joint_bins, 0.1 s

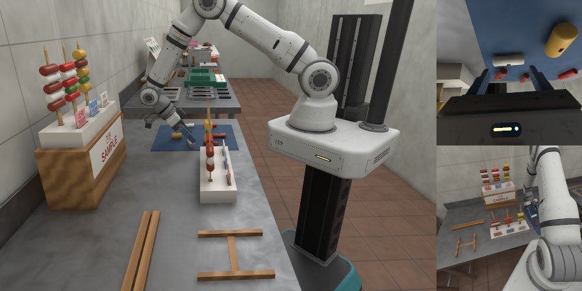R joints 54 53 96 -17 69 -14, 268 -390 40, -56 30 -77, -47 -88 0, 77. Torso joints 532. Base. Camera 908 454 451, -63 -67 -39, -73 68 1

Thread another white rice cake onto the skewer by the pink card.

128 130 127 128 127 128 179 128 128 128 128
